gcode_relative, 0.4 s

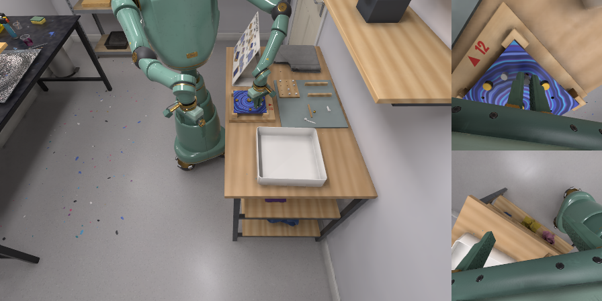R 598 -153 1058, 0 0 -100, -89 -45 0, 110. L 438 248 882, -1 0 -100, 14 -99 -1, 11. Base. Camera 1249 -270 1797, -54 22 -82, 39 92 -2

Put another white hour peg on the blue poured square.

T2 G91 G1 X0.4 Y-0.3 Z-8.8 A0.0 B0.0 C0.0 S5.7
